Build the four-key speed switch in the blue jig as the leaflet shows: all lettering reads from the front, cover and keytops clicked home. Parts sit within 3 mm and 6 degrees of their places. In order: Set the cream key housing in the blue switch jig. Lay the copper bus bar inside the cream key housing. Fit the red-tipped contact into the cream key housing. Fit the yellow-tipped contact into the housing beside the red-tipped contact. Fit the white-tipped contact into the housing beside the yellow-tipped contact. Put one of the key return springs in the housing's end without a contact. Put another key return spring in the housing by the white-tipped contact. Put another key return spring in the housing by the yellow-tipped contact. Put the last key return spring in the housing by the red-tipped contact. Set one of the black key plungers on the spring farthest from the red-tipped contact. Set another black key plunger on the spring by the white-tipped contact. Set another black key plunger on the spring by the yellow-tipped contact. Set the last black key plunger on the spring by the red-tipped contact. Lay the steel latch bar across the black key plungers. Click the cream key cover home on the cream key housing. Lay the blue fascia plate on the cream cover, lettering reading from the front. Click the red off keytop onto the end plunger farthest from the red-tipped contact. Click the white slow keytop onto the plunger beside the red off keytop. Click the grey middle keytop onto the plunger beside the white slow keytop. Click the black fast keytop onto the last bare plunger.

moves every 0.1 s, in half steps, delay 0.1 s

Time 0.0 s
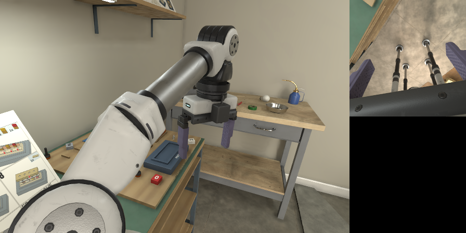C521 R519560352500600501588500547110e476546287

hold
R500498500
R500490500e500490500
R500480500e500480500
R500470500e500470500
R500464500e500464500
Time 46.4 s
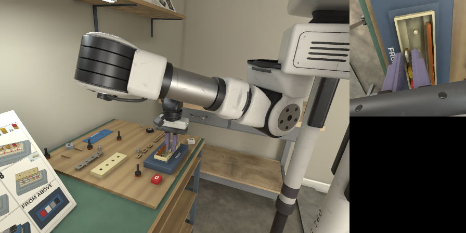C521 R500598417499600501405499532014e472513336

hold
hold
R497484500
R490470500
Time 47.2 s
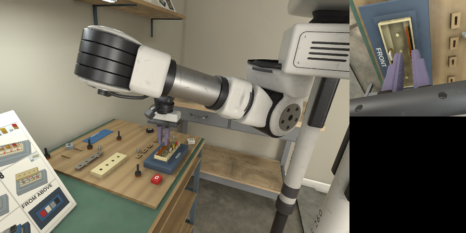C521 R487592419499600500405499532014e474511333

R391502525500504500500
R391500525
R391500525501504502500
R390500523
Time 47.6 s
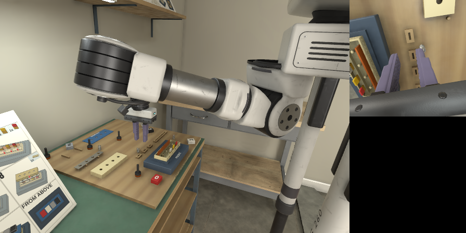C521 R468592423500600500406500534026e472514335

R390502523500504503500
R390500523
R389500526500504500500
R391502525
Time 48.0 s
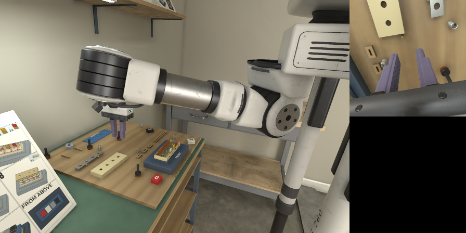C521 R443592428500600500407500536026e469519343

R406510521
R425514515500502503500
R455520508
R480520504
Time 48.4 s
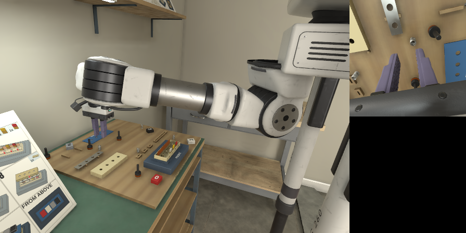C521 R427594431500600500407500537026e467523351

R494516502
R498510501
hold
hold
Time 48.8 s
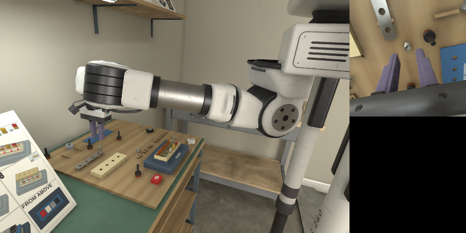C521 R427597431500600500407500538026e467524352

hold
R500506500
R501514502
R501526502
R500532500
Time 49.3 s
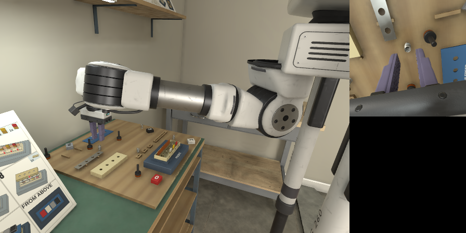C521 R427598431500600500407500537026e467525352

R502536499
R502534499
R500526500
R498514501
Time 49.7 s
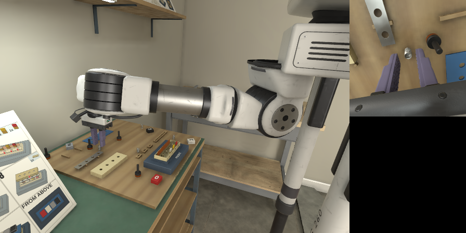C521 R427605431500600500407500537026e466529352

hold
hold
R502500499500500500484
hold
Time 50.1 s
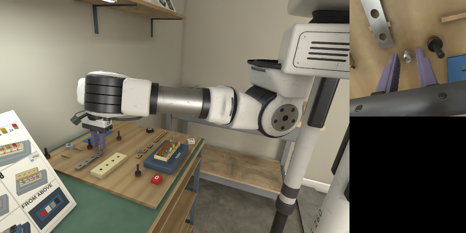C521 R427607431500600500407500537026e466529353

R500502500
hold
hold
hold
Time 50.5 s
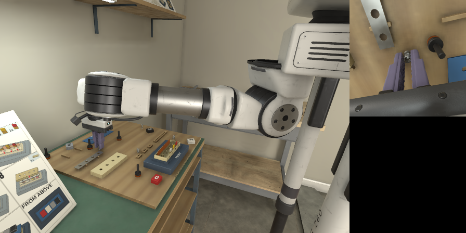C521 R427607431500600500407500537011e466530353

hold
R500500500500500500497
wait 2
R500484500
R505464496500502500500
R524444488500514500500
R549438478500530500500
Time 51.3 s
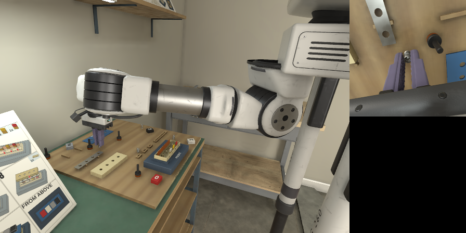C521 R428601430499600500409499541011e467526350

R577452471500552500500
R594470467499568498500
R604484466499578498500
R607488467499580498500
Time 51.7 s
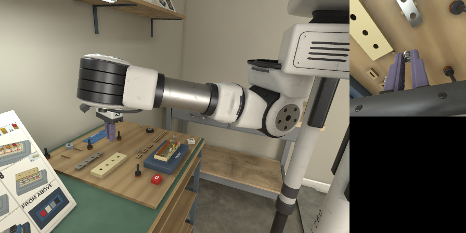C521 R446593424499600500434499575011e470520339

R610488467500580497500
R610486467500580497500
R610488467500580497500
R608488468500580500500
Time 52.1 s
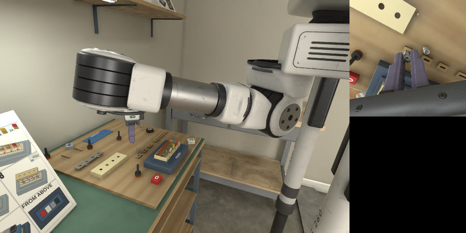C521 R465591419499600500477499597011e472518331

R608488468500578500500
R604492469499572498500
R587508473500552497500
R564524481500532497500
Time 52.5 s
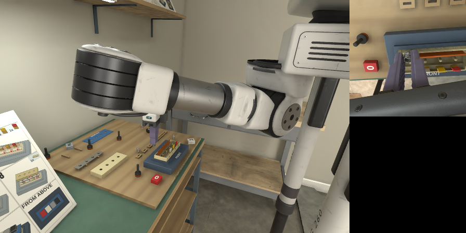C521 R488590412498600500531500595011e476516324

R535528489499514498500
R515526496
R503518500500500500500
R500510500
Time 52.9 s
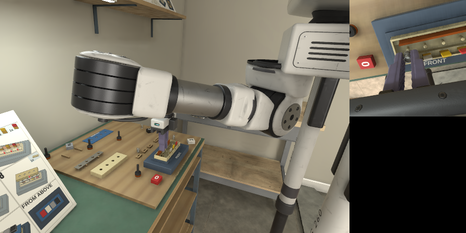C521 R493594411499600500537500593011e475518325

R500504500
hold
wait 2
R500502500
R500506500
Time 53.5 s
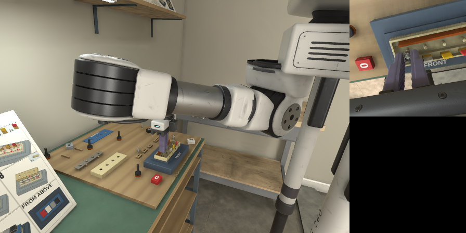C521 R493595411499600500537500593011e475519325

R500510500
R500512500
R500518500e496516498
R500522500
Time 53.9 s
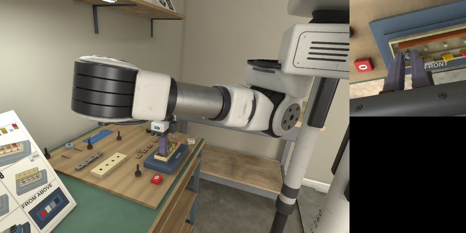C521 R493597411499600500537500593011e474521325

R500516500
hold
hold
R500502500500500500506
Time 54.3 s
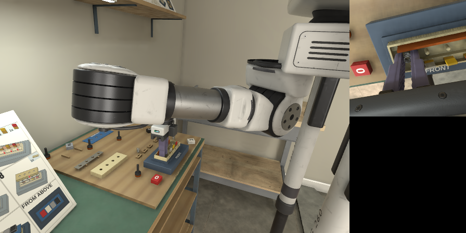C521 R493600411499600500537500593011e474522325

hold
hold
hold
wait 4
R500482500
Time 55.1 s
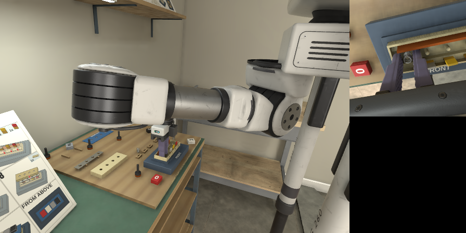C521 R493600411499600500537500593017e474522325

R501464504
R507454533
R513458569500500500509
R519476598
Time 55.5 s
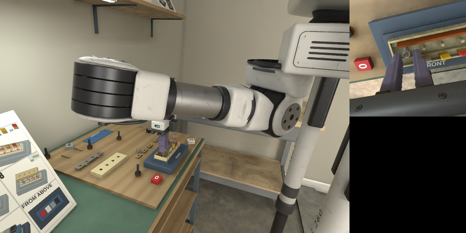C521 R494593415499600501537500593017e472519331

R522494612
R525504616
R524506617
R524508617500502500500
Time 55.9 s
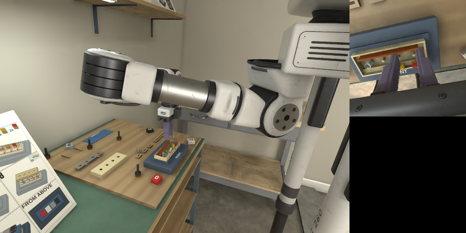C521 R498591437499600500537500593026e467519357

R523512613
R520524597
R515536575
R508540545
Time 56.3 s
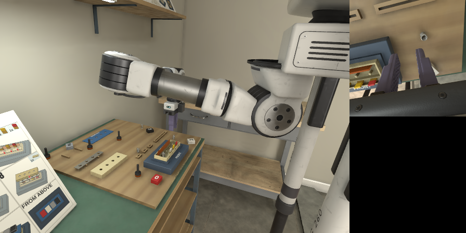C521 R502595459500600500538500593026e469523379

R504532517
R500522503
R500512500
hold
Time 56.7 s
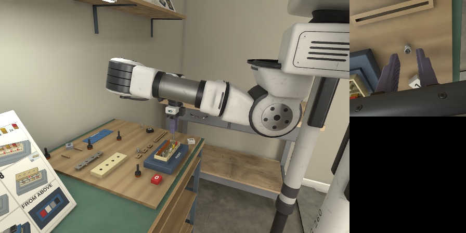C521 R503601463500600500538500593026e469526382

hold
hold
R499506498
R500514500
